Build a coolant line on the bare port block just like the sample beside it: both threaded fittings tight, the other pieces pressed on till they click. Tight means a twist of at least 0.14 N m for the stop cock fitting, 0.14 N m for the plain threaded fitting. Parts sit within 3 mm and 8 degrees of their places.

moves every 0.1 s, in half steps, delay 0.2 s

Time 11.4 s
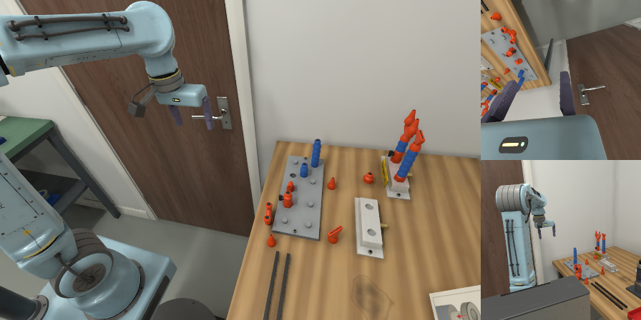C543 R454577375500600500405499531072e397519317

hold
R500494500
R500480500e500482500
R500464500e500464500
R500454500e500456500
R500452500e500458500
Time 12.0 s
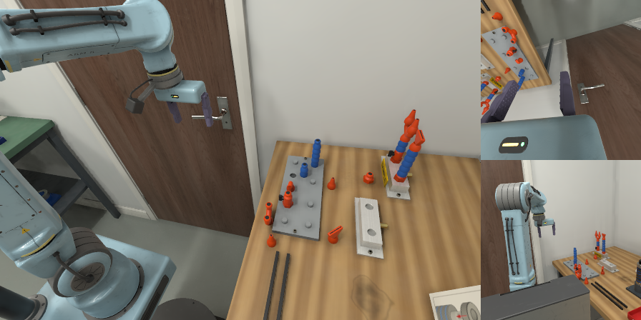C543 R454573375500600500405500531072e397515317

R500454500e500458500
R500462500e500458500
R500474500e502460501
hold
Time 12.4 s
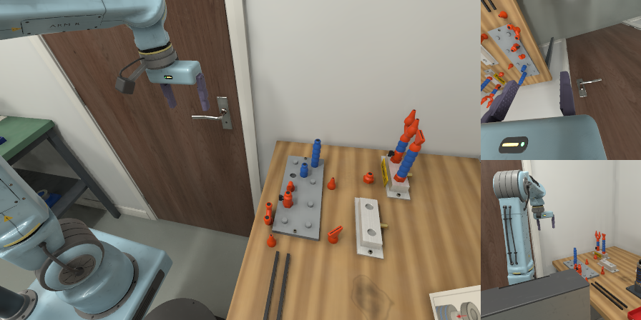C543 R454563375500600500405500531072e397506317

hold
hold
hold
hold
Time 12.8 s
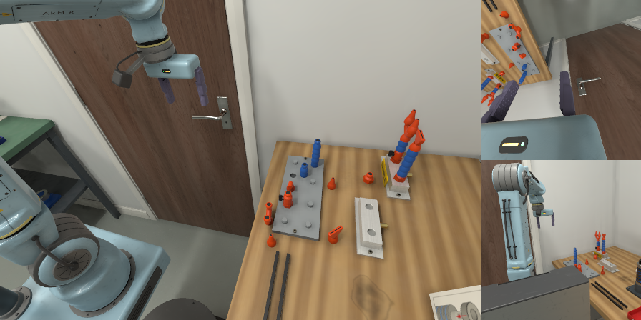C543 R454561375500600500405499531072e398503317

B500500499
B500500491
B500500479
B500500466
B500500454
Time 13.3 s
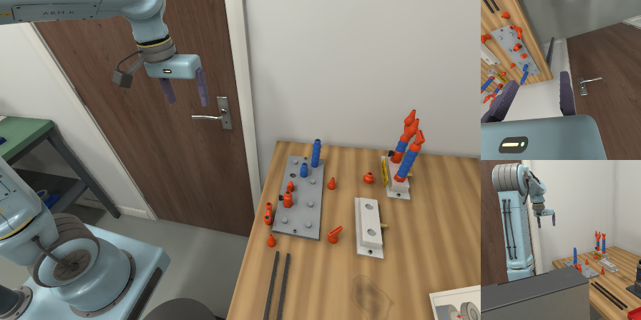C543 R456561373500600500406499534072e398503317

B500500444
B500500435
B500500430
B500500425
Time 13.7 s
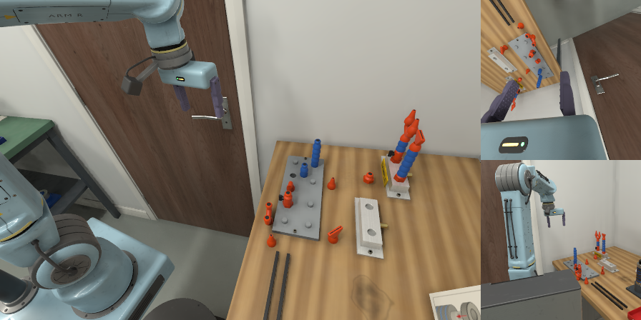C543 R467561361500600500413499549072e401503315

B500500425
B500500427
B500500431
B500500437
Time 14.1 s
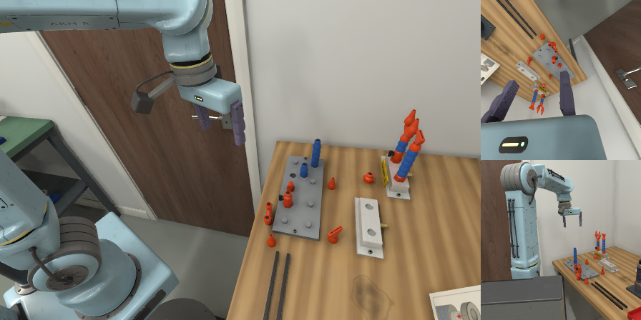C543 R479561341500600501426499567072e404503312

B500500444
B500500454
B500500466
B500500478
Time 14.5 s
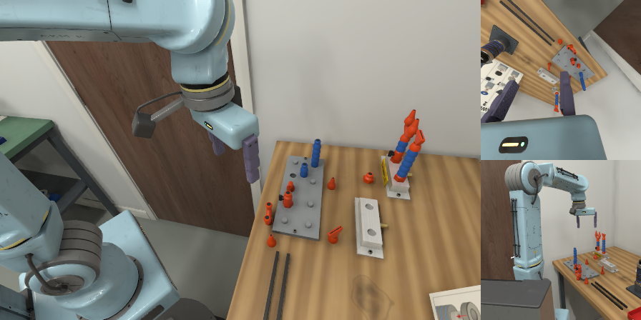C543 R485561325500600501439499579072e406503309

hold
hold
hold
hold
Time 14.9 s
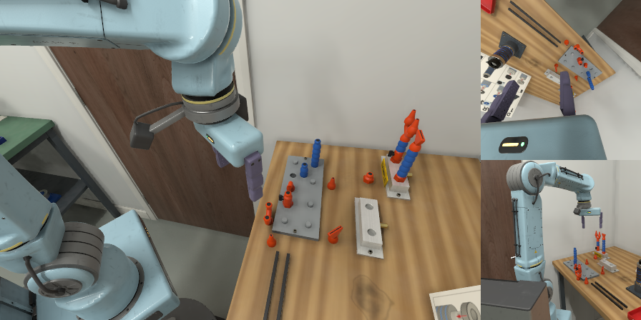C543 R486561322500600501442499581072e406503308

hold
E509501
E532503
E564506
E590508
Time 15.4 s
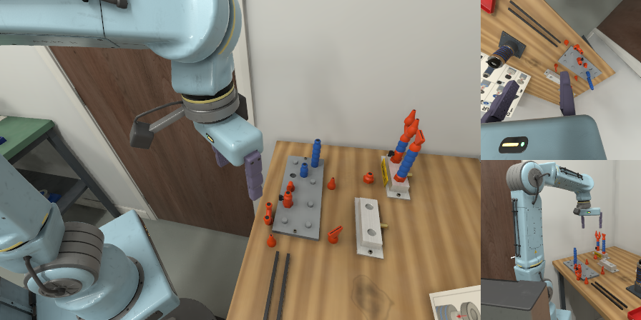C543 R486561322500600501442499581072e406503308

E600509
E588508
E558505
hold
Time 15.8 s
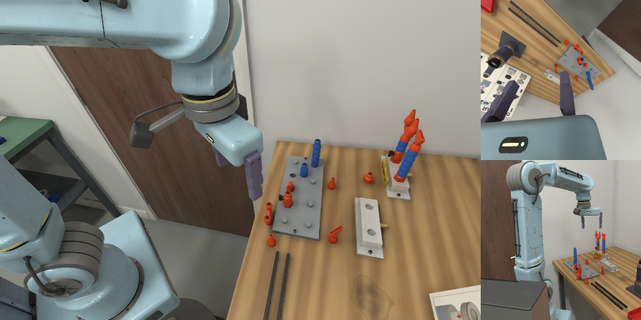C543 R486561322500600501442499581072e406503308

hold
hold
hold
hold
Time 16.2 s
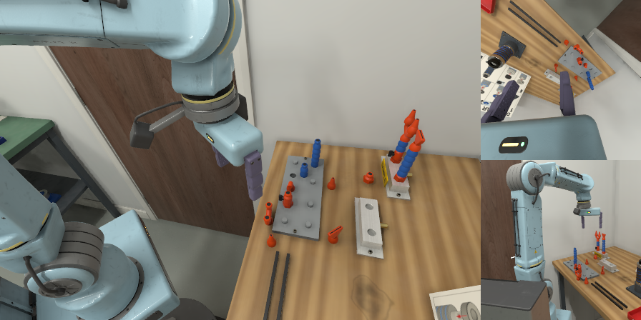C543 R486561322500600501442499581072e406503308

hold
R513522513498484501500
R529546527495466503500
R542566541492452506500
R545576545492446506500
R550582551492442506500
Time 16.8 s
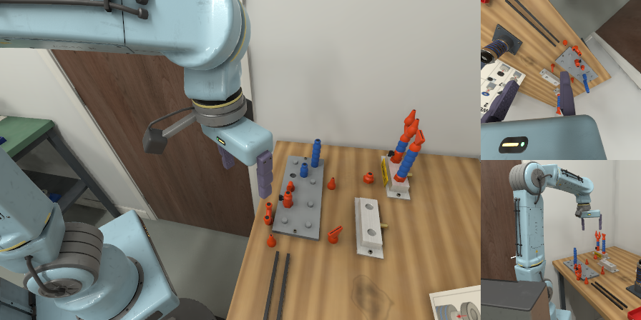C543 R490568326498600498429500570072e415504311

R550582551491440504500
R550582551491438504500
R552582549491440502500
R555582548490442500500
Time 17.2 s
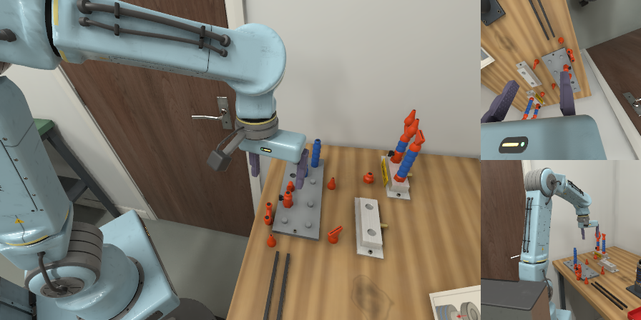C543 R501586336496599490405500533072e432509319

R551578547490442500500
R544568541492450498500
R535554533494460499500
R520530519496476499500
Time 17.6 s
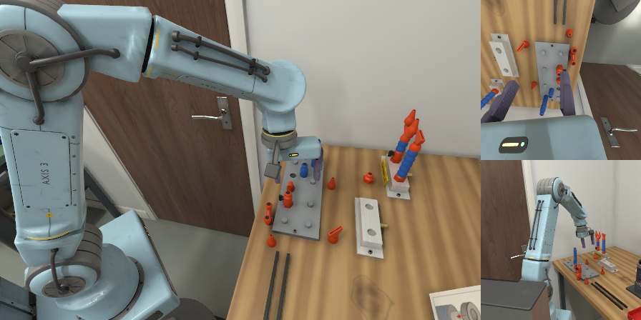C543 R512603347501598482401499489072e447516327

R506508508499492498500
hold
hold
R496520518506496501500
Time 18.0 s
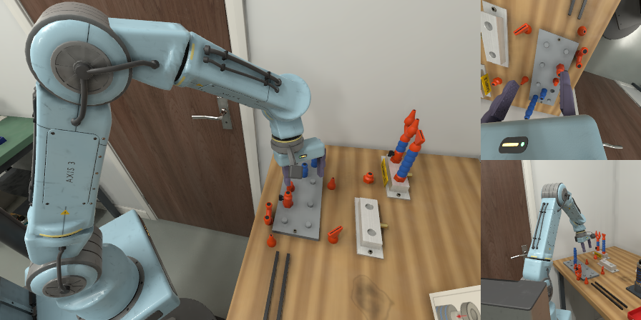C543 R515609350505598480403500475072e450518329

R491542537512492503500
R491568549519484507500
R490582553525480508460
R490580543521482507500
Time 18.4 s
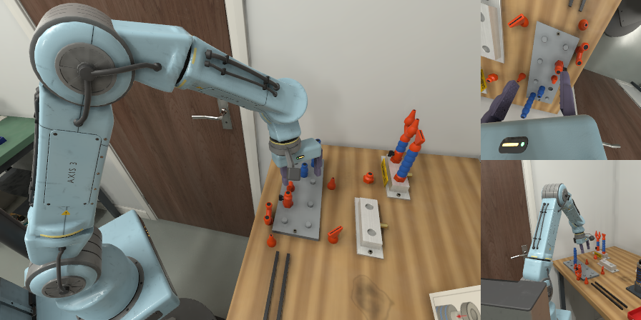C543 R514615356504599486404500471072e453521330

R491564531515488506500
R496536516
R499512504
hold
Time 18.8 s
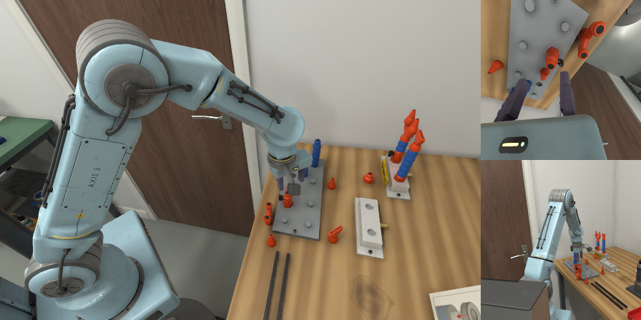C543 R512630364500600500408500460039e461526330

hold
R504512501500502500500
R506526499500504500500
R504530501
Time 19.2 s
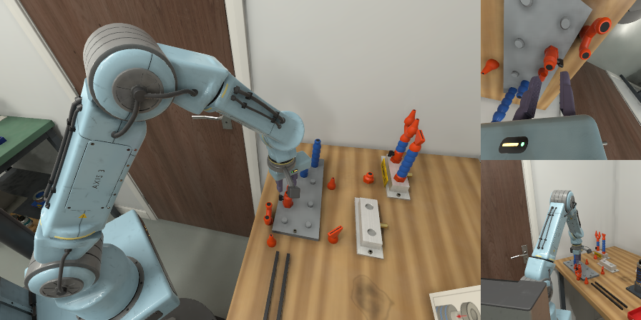C543 R512631364500600500408500460032e462526330

R502526500
R502522500
R506520501500500500492
R505514503
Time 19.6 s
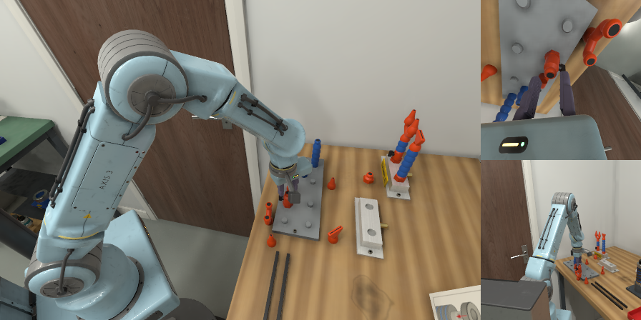C543 R513637364500600500408500462032e465530332

R505508503
R506504501
hold
hold
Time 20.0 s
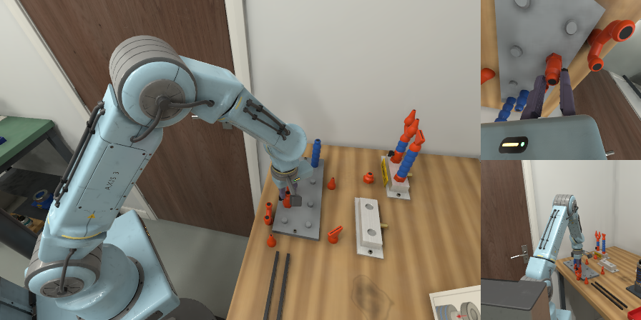C543 R514640365500600500408500462024e467531333

R500500500500500500476
hold
hold
hold
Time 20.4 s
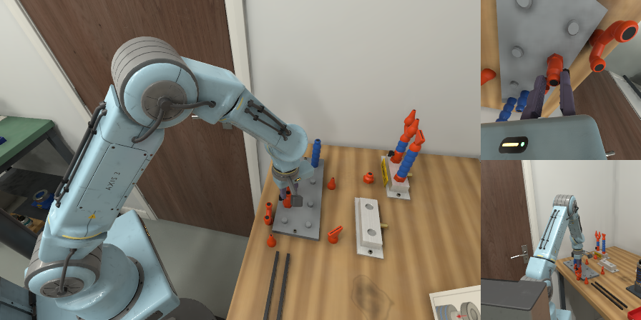C543 R514640365500600500408500462019e467531333

hold
hold
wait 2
R500486500
R504472501
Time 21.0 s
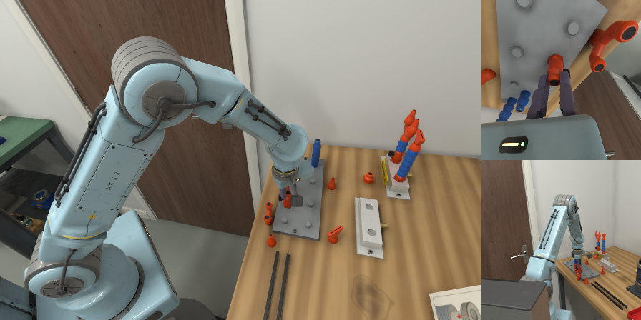C543 R514640365500600500408500462018e467531333

R519458496
R543452494
R577458487
R605474481500498500500
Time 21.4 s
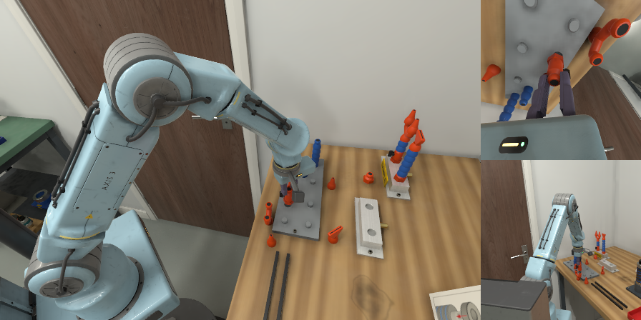C543 R517633364500600500408500461018e465529330

R620484479
R622486477
R611492481500498498500
R598496484
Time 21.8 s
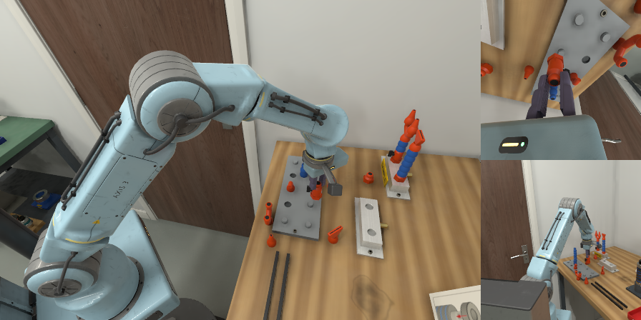C543 R540627361500600500408500461018e477541329

R590502486500498500500
R581510488
R564514490
R532508495
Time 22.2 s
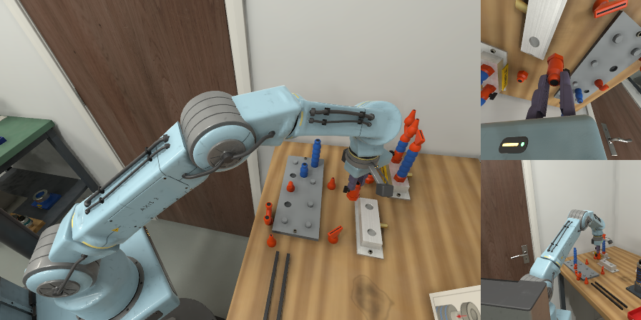C543 R562626357499600500409500459018e489559330

R509502498
R500498500
hold
R500502500
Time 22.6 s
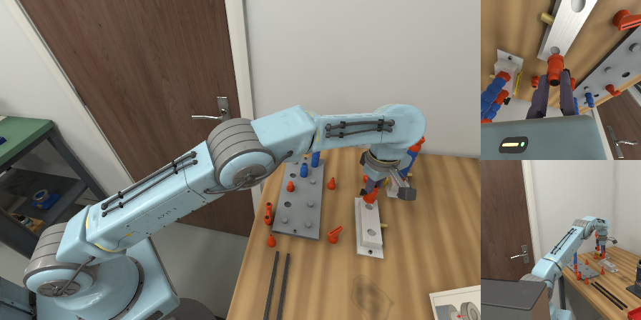C543 R568628356500600500409500459018e492565330

R501504496
R503508495
R506508493
R503508495
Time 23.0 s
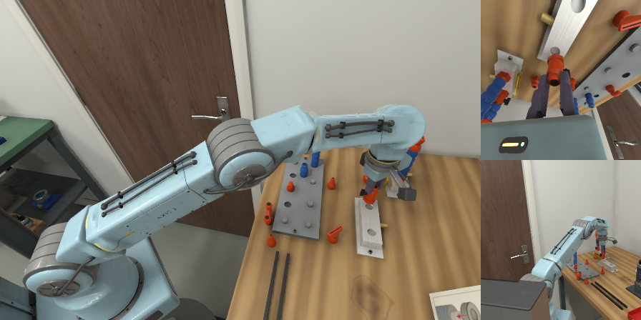C543 R568628356500600500409500459018e492566330

R501510496
R500512498
R502510499
R502508500
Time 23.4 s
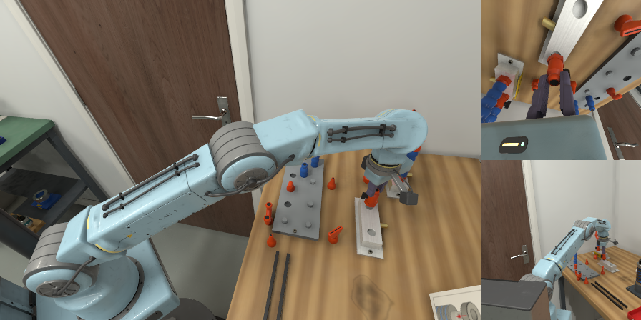C543 R569631355500600500409500459018e493567329

R500506502
R500506502
R500504502
R500506502
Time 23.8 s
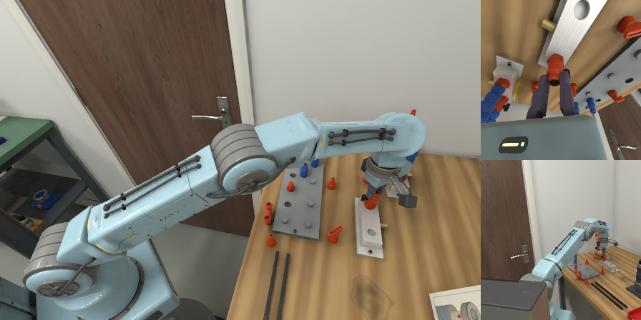C543 R569632355500600500409500459018e493568330

R500500502
hold
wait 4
R499500504500514500500
R499500504500534500500
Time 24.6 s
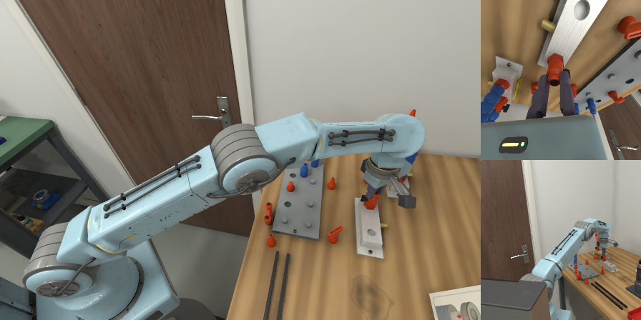C543 R569633355500600500409500460018e493568330

R499500506500562498500
R500500508500586498500
R500500510500596500500
R502500511500600498500
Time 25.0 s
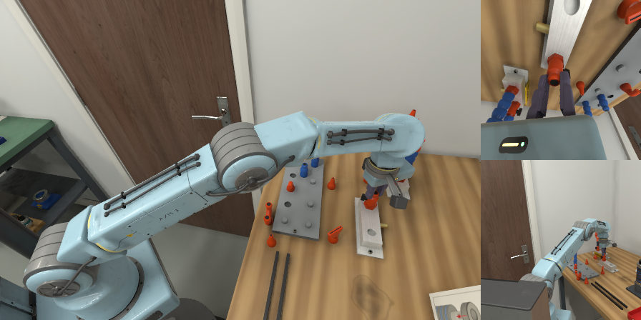C543 R569633356500600500400500493018e492567332

R502500509500600498500
R504500509500600498500
R504500507500600500500
R504500507500600500500
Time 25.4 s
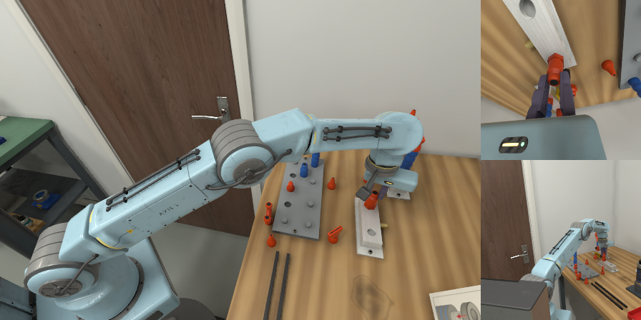C543 R570633357500600500423500564018e492569335

R505500505500602498500
R505500503500602498500
R505500503500600500500
R503498503502596500500
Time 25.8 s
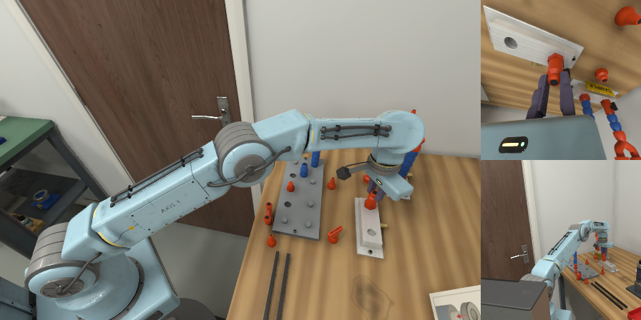C543 R571633358501600500488500599018e492572338

R501496502502572500500
R501494502500546500500
R499494504500522500500
hold
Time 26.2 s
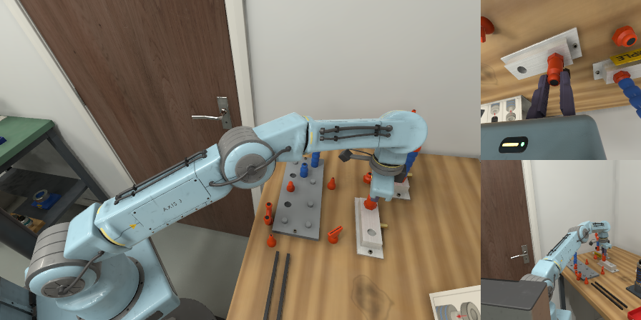C543 R573633357501600500548500588018e493576339

hold
R499496506500500500510
R499498506500498500508
R500500508500482500500
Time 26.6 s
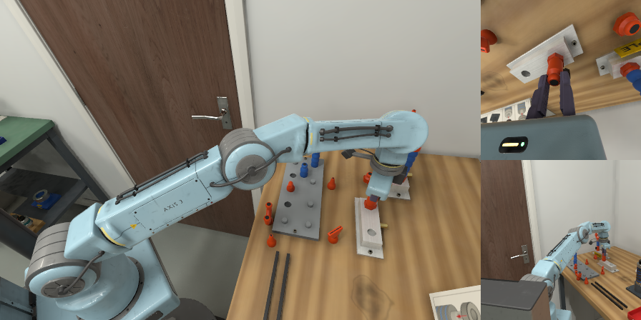C543 R573633357500600499553500585018e493576339

R501502504500462500500
R495502503499432498500
R489500504499402496500
R487498501499390496500
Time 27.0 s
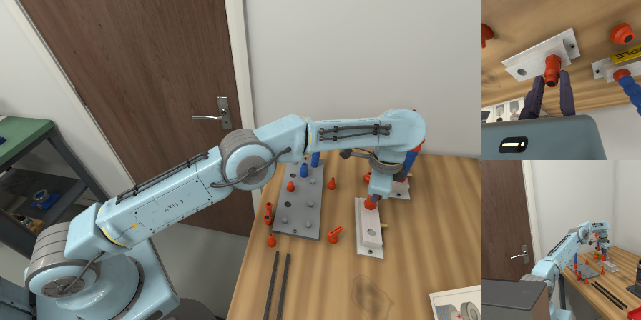C543 R573633359501600500535500594026e493575340

R490500498499390496500
R491498496501392496500
R489498493503394497500
R492500492505396497500
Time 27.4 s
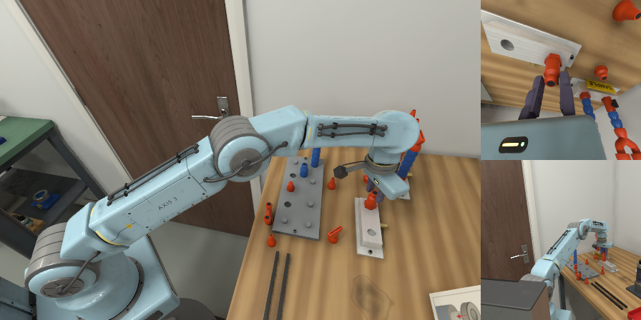C543 R570633359505600502455500589026e491566336

R494500492504400499500
R496500491504402499500
R496500489504406499500
R498500489504408499500
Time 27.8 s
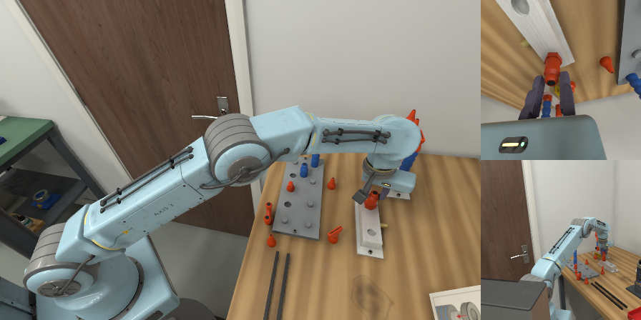C543 R568633357502600508405500532026e491564329

R500500490504408501500e517526473
R502500490503408503500e522542468
R504502493503426503500e522546478
R507500497501448502474
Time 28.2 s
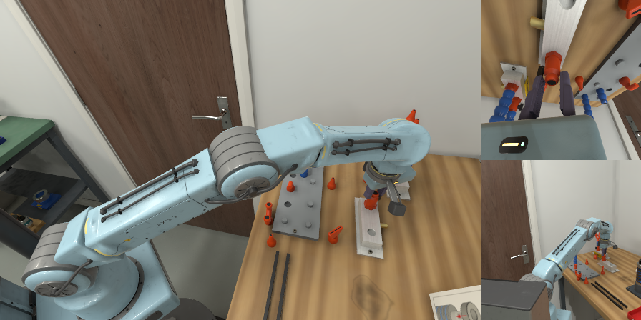C543 R568633355496599511407500462026e495569322

R506500501501470502500
R503500503
R501502502500510500500
R501502504500530498500
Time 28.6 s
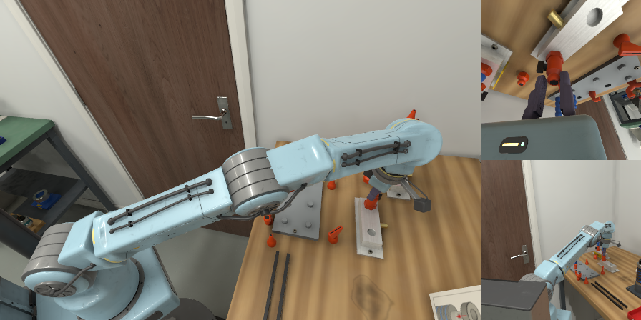C543 R569632354491599510425500433019e497576323

R499502506500554498500e492466498
R501502506500574500500e482460516
R500500508500586500500
R501500506498588500500
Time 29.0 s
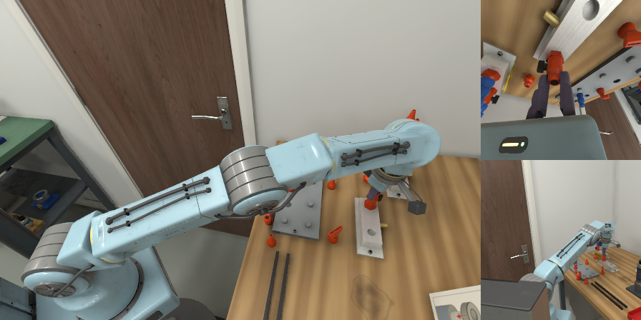C543 R569632355494599513409500458018e495570324

R503500507500588500500
R503500507500588500500
R504500507500592500500
R504500507500596500500
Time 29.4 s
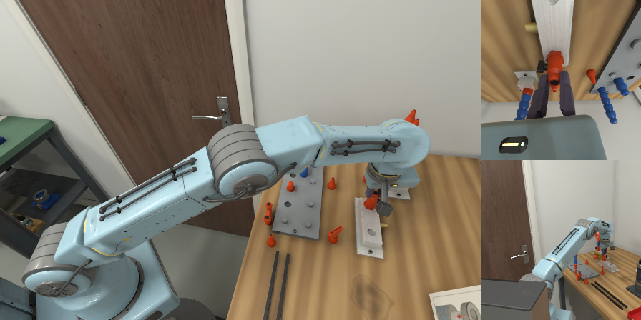C543 R569633357503599514403500523018e491563327

R507500506498596500500
R507500504500596500500
R507500504500598498500
R508500502500600498500
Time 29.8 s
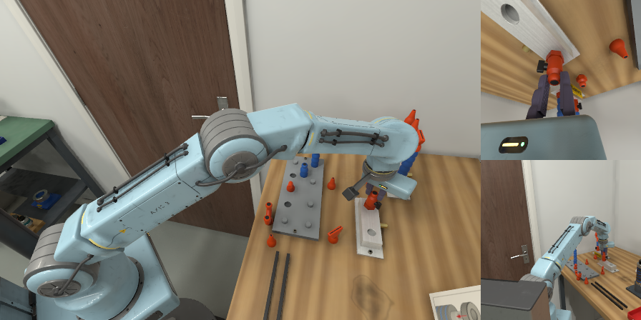C543 R570633358511599508442500581018e489561334

R508498502500600500500
R508498500500606500500
R507498497500610498500
R507498497500614498500
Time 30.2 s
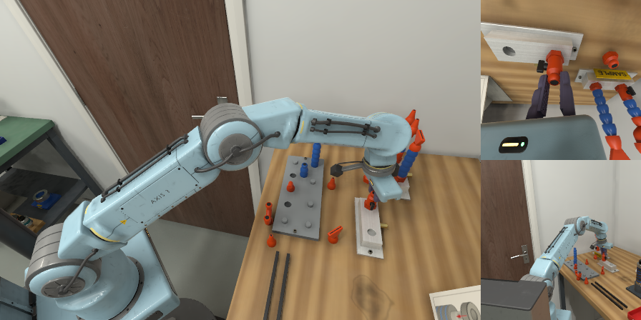C543 R572633358513599498514500599018e488565342

R505498497500602498500
R502498499500572498500
R500498500502542499500
R500498502502520499500
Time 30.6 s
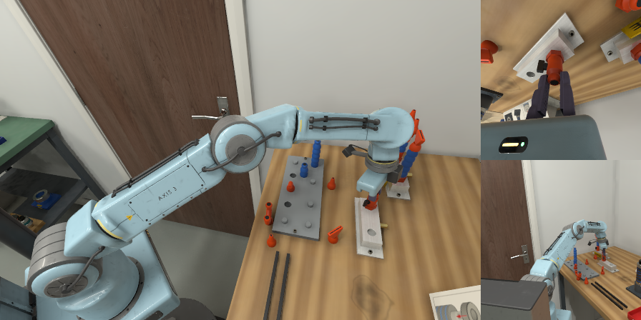C543 R573633356508599488580501560018e490574346

hold
hold
R501498504502498500510
R501498504502496500508
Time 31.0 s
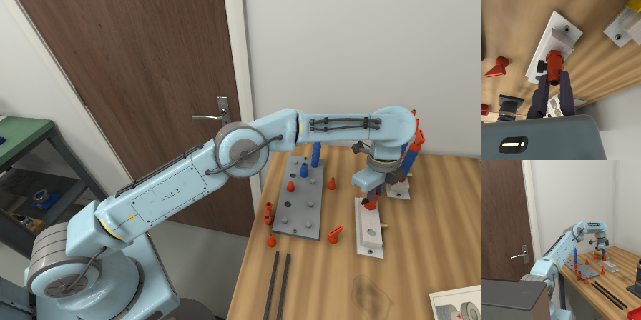C543 R573633356507599487587500548018e491575346

R503498507500482500500
R503500505500462500500
R501500506500430500500
R494500507500402502500
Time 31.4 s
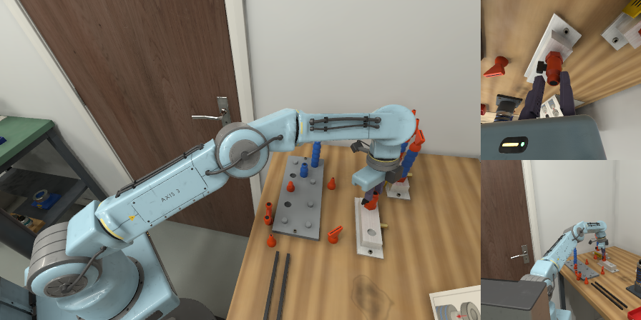C543 R574633357508599488582500557026e490575346

R490500508500390502500
R488500506500388502500
R487500501500392500500
R488500499500396500500
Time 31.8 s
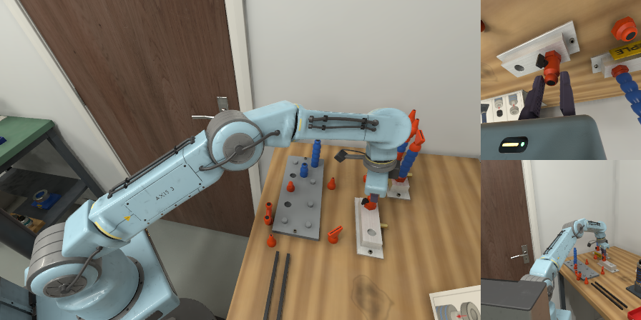C543 R572633359514599497523500597026e488564342

R490500498500398502500
R491500496500400502500
R489500493500400500500
R492500492500404500500
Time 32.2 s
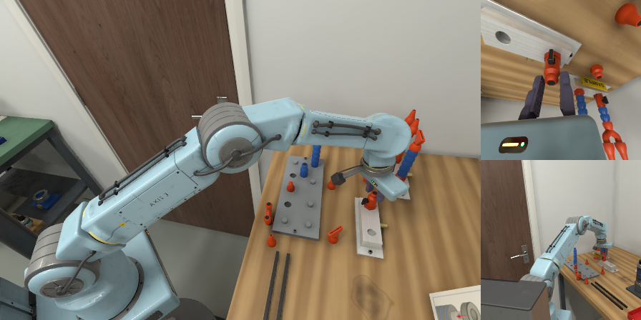C543 R570633359512599507447500585026e489560333

R494502490500406502500
R496502491500406502500
R498500489500408500500
R498500489500408500500
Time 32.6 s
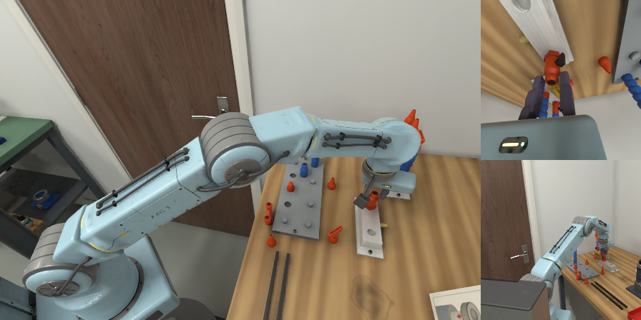C543 R568633357504599513404500527026e492563326

R500502490500406502500e523544472
R504502491500410502500e523554471
R506500491500432500500e517542488
R506500499500456500474
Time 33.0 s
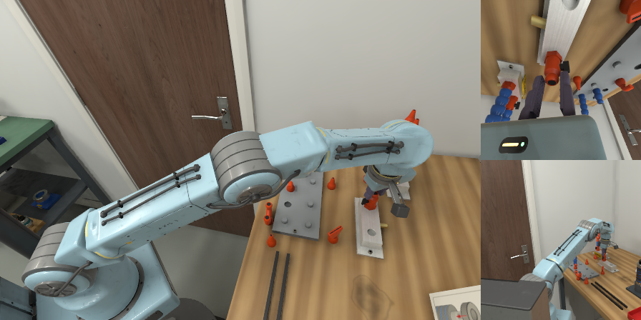C543 R568633355494599512409500458026e496571320

R503500503500476500500
R501502502500496500500
R501502502500518500500
R499502504500540500500
